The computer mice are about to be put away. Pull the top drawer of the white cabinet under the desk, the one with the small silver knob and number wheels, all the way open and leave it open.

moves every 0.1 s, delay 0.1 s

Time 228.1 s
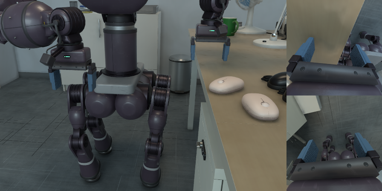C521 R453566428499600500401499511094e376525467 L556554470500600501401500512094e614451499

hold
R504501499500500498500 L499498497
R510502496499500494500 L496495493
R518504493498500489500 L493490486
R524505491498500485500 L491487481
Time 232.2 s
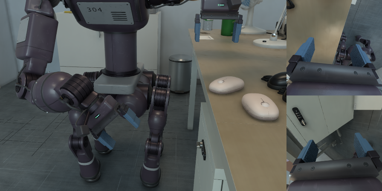C521 R490596415570571492430571508094e398583479 L553534440500600501401500512094e618485496

hold
R506502498499500497474
R512503495499501493460
R520504492498501487460 L500501500
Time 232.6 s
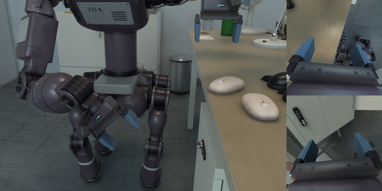C521 R491596415572569492432573508094e399583480 L553534440500600501401500512094e618485496

R525504490498500484460
R530504490497500482460
R531503491497500481460
R530502492497500481460
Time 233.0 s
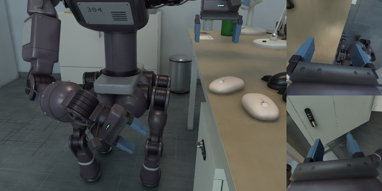C521 R502598411586551490449586506053e406584482 L553535440500600501401500512094e618485496

R529501492497500482470
R530500493498501482500
R530499494498501482500
R530498495498501482500
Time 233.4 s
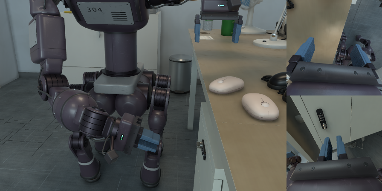C521 R514598408596527489473596503016e417584483 L553535440500600501401500512094e618485496

R528498495497500482500
R524499496498500485500
R518499497498501489500
R510499499499501494500
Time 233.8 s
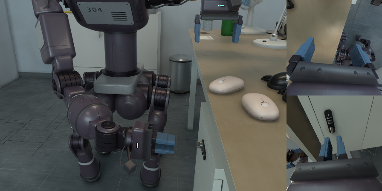C521 R525597406599504489496600501016e430582483 L553535440500600501401500512094e618485496

hold
hold
hold
R509499500
R518498499
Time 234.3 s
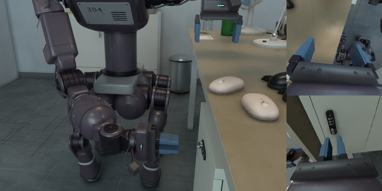C521 R527597406599500488500600500016e434580483 L553535440500600501401500512094e618485496

R524496499500499500500
R523498499
R520499498
R516500498
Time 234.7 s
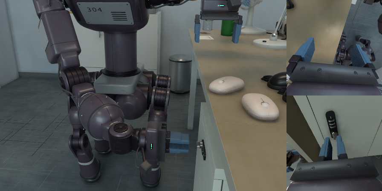C521 R535596406599500489500600500016e440577480 L553535440500600501401500512094e618485496

R511500498
R507500499
hold
R501500500
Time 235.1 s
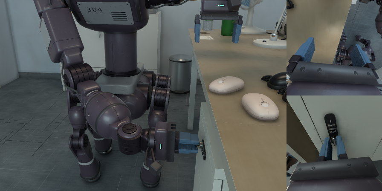C521 R540596406599500489500600500016e444574478 L553535440500600501401500512094e618485496

hold
R501500500500500500485
hold
R500500500
hold
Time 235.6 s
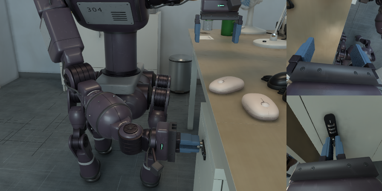C521 R540596406599500489500600500007e444573478 L553535440500600501401500512094e618485496

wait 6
R499498500
hold
hold
R498498500
R493498501
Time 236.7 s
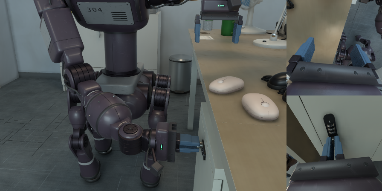C521 R540596406599500489500600500007e444573478 L553535440500600501401500512094e618485496

R485498502
R473498504
R462498505
R452498506
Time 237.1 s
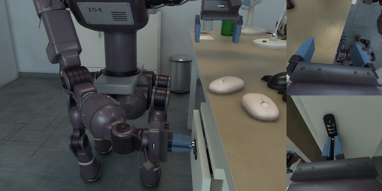C521 R533596406599501488499600500007e440577481 L553535440500600501401500512094e618485496

R447498507
R443497508
R441497508
R440497508
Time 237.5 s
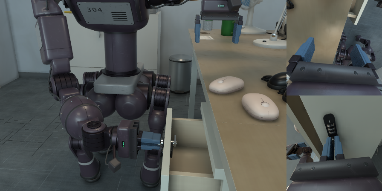C521 R511596409599501488499600500007e425585489 L553535440500600501401500512094e618485496

R441497508
R443497508
R446496508e459505513
R452496507e457502509
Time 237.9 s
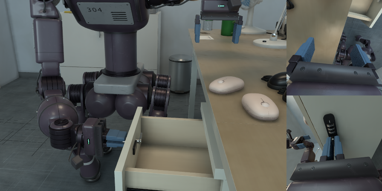C521 R488596412599501488499600500007e410590496 L553535440500600501401500512094e618485496

R460496506499500499500e462499506
R469497505499500497500
R475497504
R482498503499499496500
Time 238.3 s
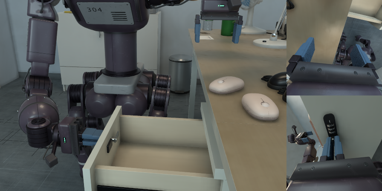C521 R472596413599499488501600500007e396590499 L553535440500600501401500512094e618485496

R487498503
R491498502499499497500
R493499502
hold
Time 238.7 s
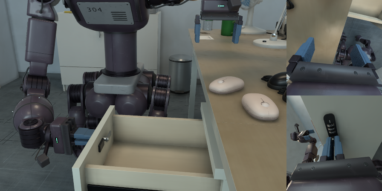C521 R468596414599498488502600500007e393590501 L553535440500600501401500512094e618485496

hold
R495499501500499498540
R494499501500499498540
R494499502499499498540
R494500502499499499540
R498503501500500500540
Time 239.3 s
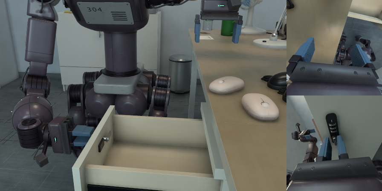C521 R467595414599496489504600499025e393590501 L553535440500600501401500512094e618485496

R498501499500500500540
R495500501500500500540
R491500501
R483501502
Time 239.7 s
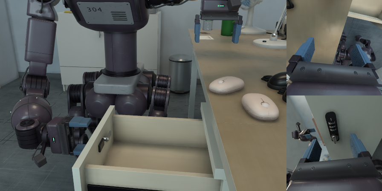C521 R465596414599496489504600499083e392590501 L553535440500600501401500512094e618485496

R477500502
R472500503
R472500504
R474500503
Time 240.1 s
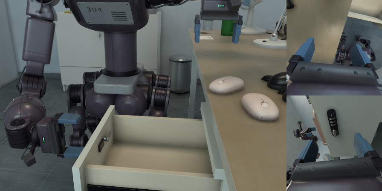C521 R457596415599496489504600499094e387590503 L553535440500600501401500512094e618485496

R479500502
R485500502
R490500501
hold
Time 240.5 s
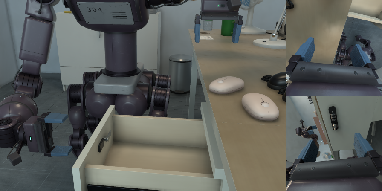C521 R448596416599496489504600499094e383589505 L553535440500600501401500512094e618485496

hold
hold
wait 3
R500501500
hold
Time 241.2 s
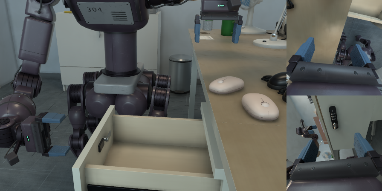C521 R447596416599496489504600499094e382589506 L553535440500600501401500512094e618485496

hold
hold
hold
hold
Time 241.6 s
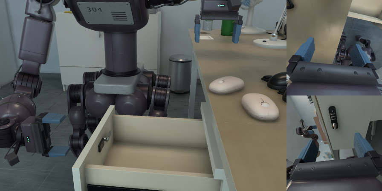C521 R447597416599496489504600499094e382589506 L553535440500600501401500512094e618485496

hold
hold
hold
hold
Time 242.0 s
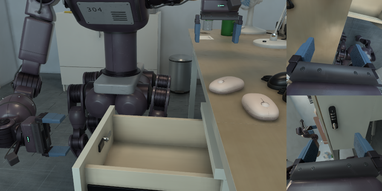C521 R447597416599496489504600499094e382589505 L553535440500600501401500512094e618485496

done
